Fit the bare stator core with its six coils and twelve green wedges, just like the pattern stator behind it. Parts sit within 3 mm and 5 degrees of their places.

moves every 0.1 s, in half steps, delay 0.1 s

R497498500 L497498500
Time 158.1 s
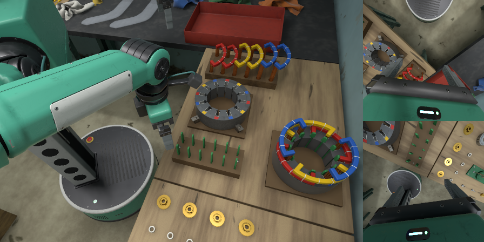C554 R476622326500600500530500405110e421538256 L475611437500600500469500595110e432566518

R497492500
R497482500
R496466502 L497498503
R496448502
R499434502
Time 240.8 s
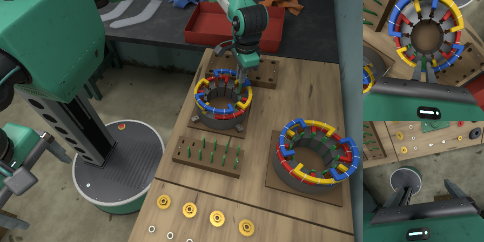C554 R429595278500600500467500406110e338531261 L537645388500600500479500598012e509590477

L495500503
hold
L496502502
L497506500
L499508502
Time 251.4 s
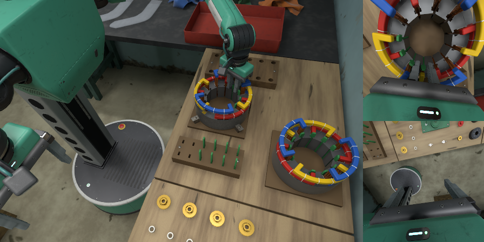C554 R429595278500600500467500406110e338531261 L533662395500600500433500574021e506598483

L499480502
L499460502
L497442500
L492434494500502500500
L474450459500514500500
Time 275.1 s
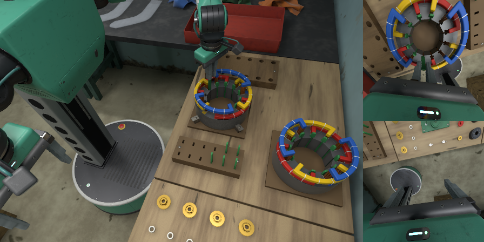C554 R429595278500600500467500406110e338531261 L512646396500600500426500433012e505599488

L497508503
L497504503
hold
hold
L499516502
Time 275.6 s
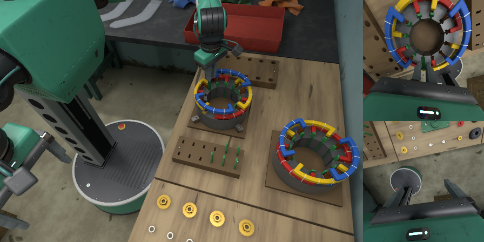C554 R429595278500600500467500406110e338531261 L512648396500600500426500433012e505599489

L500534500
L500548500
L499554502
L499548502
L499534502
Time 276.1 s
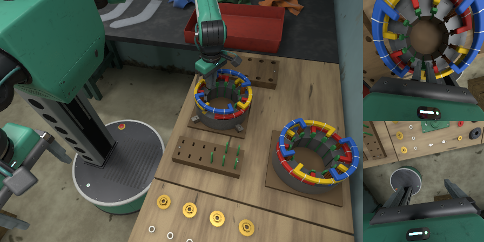C554 R429595278500600500467500406110e338531261 L513660396500600500426500433012e504605488

L499516502
L499506502500500500510
L499500502500500500509
hold
hold
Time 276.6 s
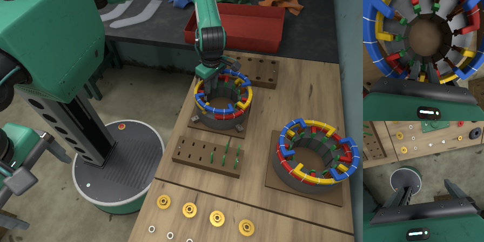C554 R429595278500600500467500406110e338531261 L513662396500600500426500433021e503606488

L499496502
L499478502
L499458502
L498438496
L498432483500498500508e512466479
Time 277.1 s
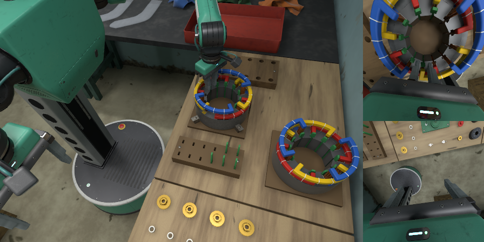C554 R429595278500600500467500406110e338531261 L513655396500600500426500433021e504603488

L494450441500492500500e522474438
L490474397500484500500
L489492373502476501500
L489496370500470500500
L488498372500466500500
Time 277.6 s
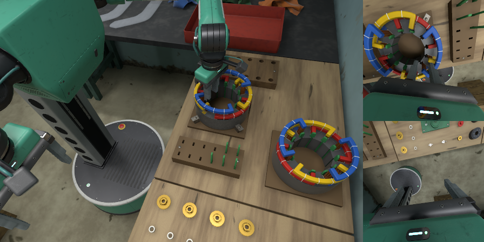C554 R430595277500600500467500406110e338531261 L511648373499600500436500423029e509600469

L488496375498466499500
L488498375498466499500
L490502376498468499500
L491514384498472499500
L491524403498478499500
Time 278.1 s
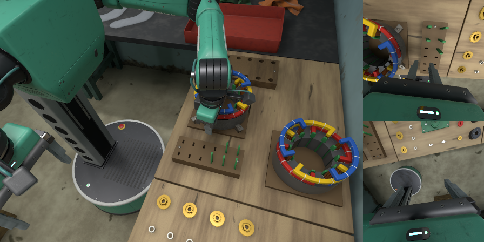C554 R429595277500600500467500406110e338531261 L509648339499600500462500408029e508600435

L493532438498488499500
L497534472
L501522496498498499500
hold
hold
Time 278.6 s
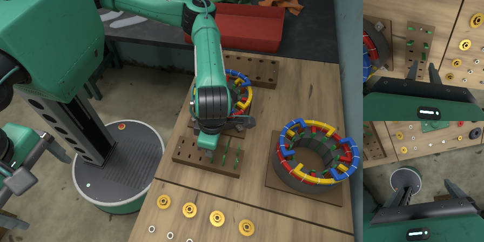C554 R429595278500600500467500406110e338531261 L508655328500600500470500405029e503603420

hold
L506516499
L514534498
L511542499
L506536499
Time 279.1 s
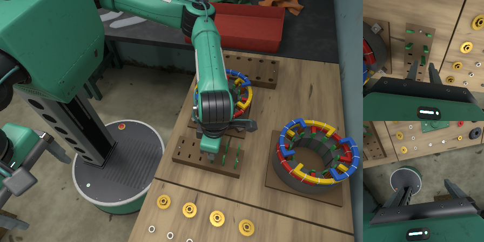C554 R429595277500600500467500406110e338531261 L510661327500600500470500405029e502605420

L500522500
L499506502500500500479
hold
hold
hold
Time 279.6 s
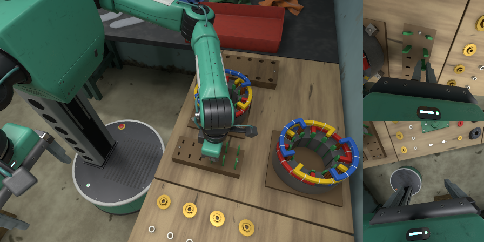C554 R429595277500600500467500406110e338531261 L510664327500600500470500405012e501607419

L497496503
L497480503500500500495
L500460503
L500440503
L497424503
L497404503
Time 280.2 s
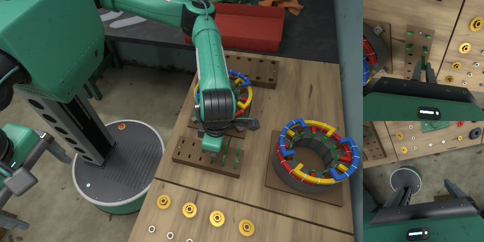C554 R429595277500600500467500406110e338531261 L510653327500600500470500405012e503601419

L501386508
L502392535
L503412567
L506444597
L505474617
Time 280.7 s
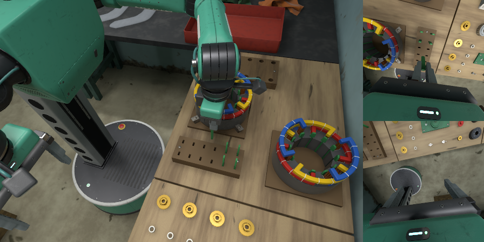C554 R429595277500600500467500406110e338531261 L511629336500600500470500405012e506590425

L508492627e523488618
L508498624e514480619
L506498623
L506500626
L505508627
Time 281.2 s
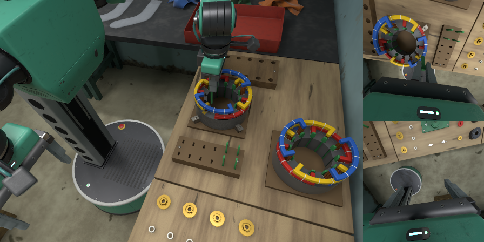C554 R429595277500600500467500406110e338531261 L513628371500600500470500405012e511587463

L503516618
L492544583
L484570546
L482566516
L488544506
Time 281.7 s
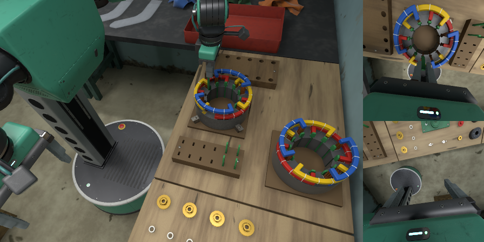C554 R429595278500600500467500406110e338531261 L511638389499600500470500405012e508593481

L492520504
L496506505498500499500
hold
L499498502
hold
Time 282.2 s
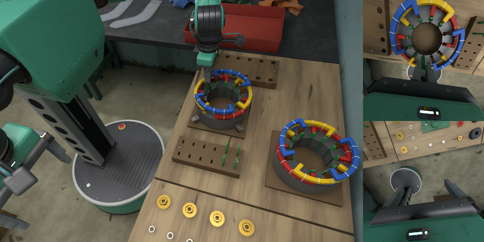C554 R429595278500600500467500406110e338531261 L510642390500600500470500405012e507596482

hold
L496500502
L493504502
L492506504
L492506504
L492508504
L495510503
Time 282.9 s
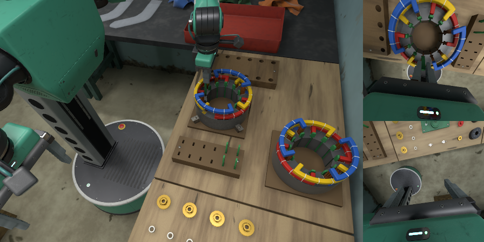C554 R429595278500600500467500406110e338531261 L508644390500600500470500405012e507597482

L499508502
L499504502
L500502500
L502500501
L502500501
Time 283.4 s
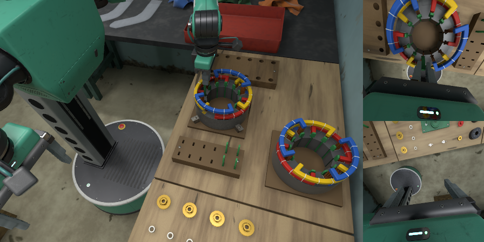C554 R429595278500600500467500406110e338531261 L508646390500600500470500405012e507598482

L502502501
L499506502
L499510502
L497508503
hold
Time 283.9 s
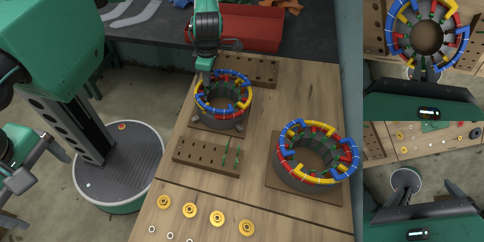C554 R429595278500600500467500406110e338531261 L509647390500600500470500405012e507598482

hold
hold
L499516502
L499534502
L499550502
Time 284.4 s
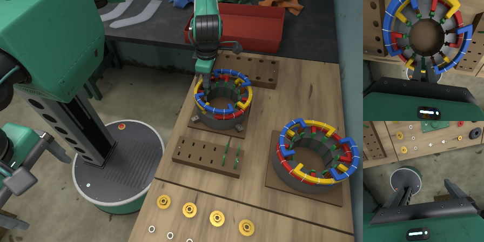C554 R429595278500600500467500406110e338531261 L508650390500600500470500405012e506599482

L499554502
L499546502
L499532502
L499518502e500504497
L499506502500500500510e501496498
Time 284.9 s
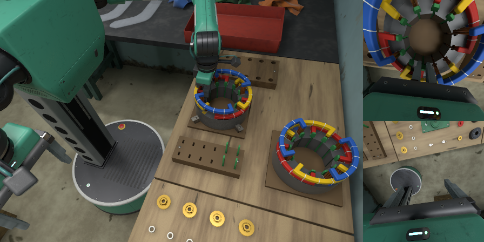C554 R429595278500600500467500406110e338531261 L509662390500600500470500405012e505605482

L499500502500500500509
hold
hold
L499494502
L499478502
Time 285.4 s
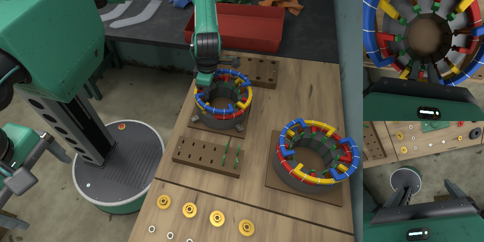C554 R429595278500600500467500406110e338531261 L509662390500600500470500405021e506605482

L499458502
L500438497
L503430484500500500508
L512448443
L520474398
